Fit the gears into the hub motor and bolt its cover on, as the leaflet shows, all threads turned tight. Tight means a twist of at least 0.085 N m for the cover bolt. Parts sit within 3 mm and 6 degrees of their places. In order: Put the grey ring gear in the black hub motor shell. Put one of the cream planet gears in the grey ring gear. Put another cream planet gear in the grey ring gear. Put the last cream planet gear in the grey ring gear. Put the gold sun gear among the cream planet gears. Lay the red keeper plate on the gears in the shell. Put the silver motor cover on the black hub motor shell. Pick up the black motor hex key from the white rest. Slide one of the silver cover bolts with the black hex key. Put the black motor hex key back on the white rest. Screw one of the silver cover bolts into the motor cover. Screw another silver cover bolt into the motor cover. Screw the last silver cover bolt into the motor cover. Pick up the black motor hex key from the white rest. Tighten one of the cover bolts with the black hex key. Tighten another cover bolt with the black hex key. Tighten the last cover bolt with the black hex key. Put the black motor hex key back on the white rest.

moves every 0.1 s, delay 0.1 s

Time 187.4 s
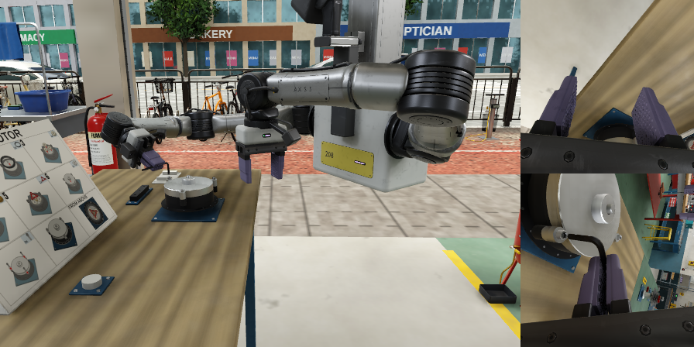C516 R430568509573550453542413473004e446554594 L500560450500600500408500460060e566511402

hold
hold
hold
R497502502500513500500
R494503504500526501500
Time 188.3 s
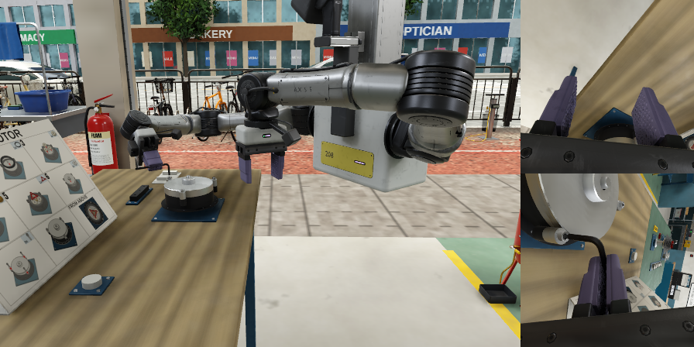C516 R427569512542551425525414456004e451554612 L500560450500600500408500460060e566511402

R497499506499518500500e510494523
hold
hold
hold
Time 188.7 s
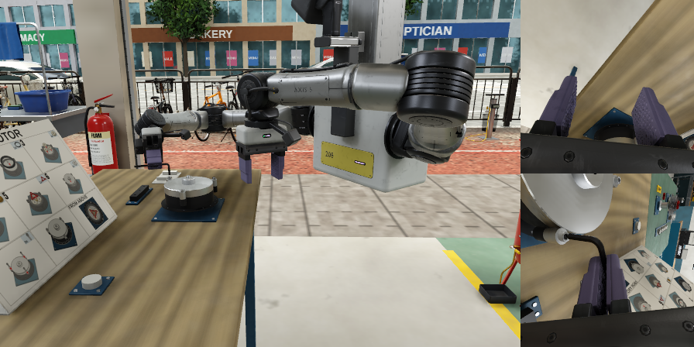C516 R426569514525550417514413452004e455552623 L500560450500600500408500460060e566511402

hold
hold
hold
R499502500500502500500
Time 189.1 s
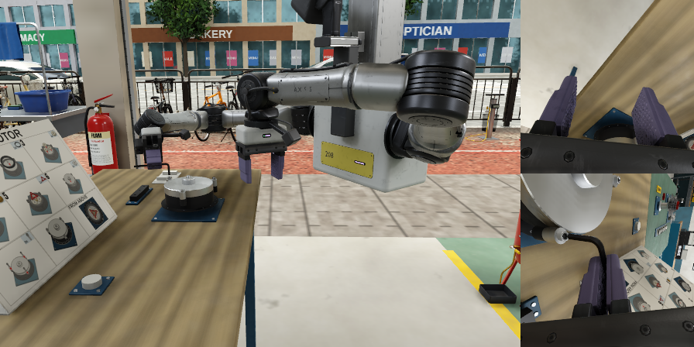C516 R426569514525550417514413452004e455552622 L500560450500600500408500460060e566511402

R499504501500503500500
R500505501
R500504501
R500504500
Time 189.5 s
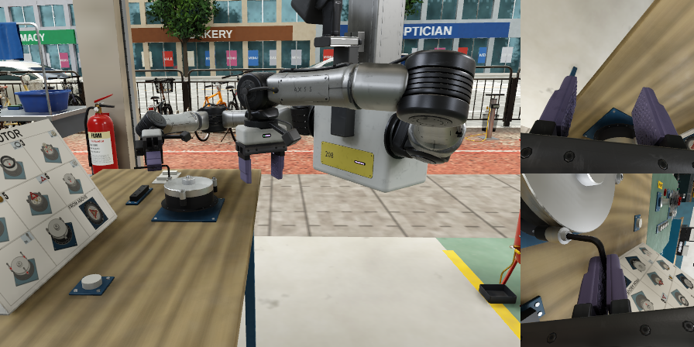C516 R426570514523550416513413452004e455552623 L500560450500600500408500460060e566511402

R500505500500502500500
R499503502500507500500
R499502504500513500500
R499502505501515501500
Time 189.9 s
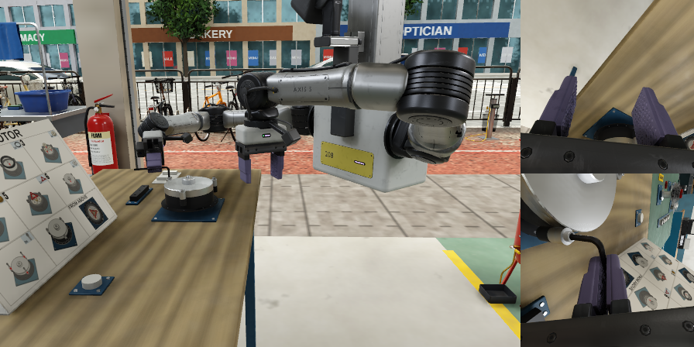C516 R425571514517549415509413451004e456552625 L500560450500600500408500460060e566511402

R499502506501516501500
R499503505501516500500
R499503505501516500500
R500503506501516500500
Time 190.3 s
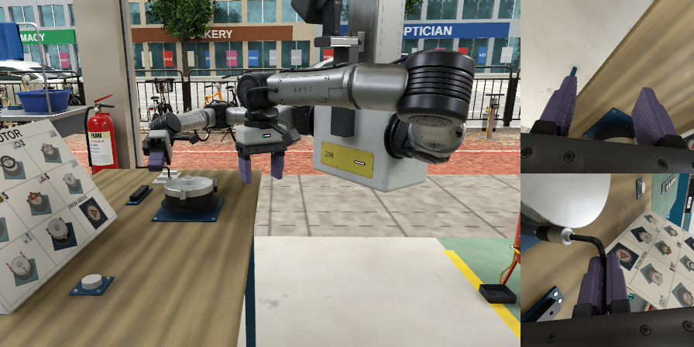C516 R425571516497550413498413450004e459550631 L500560450500600500408500460060e566511402

R500502505500515500500
R500502503500510500500
hold
hold
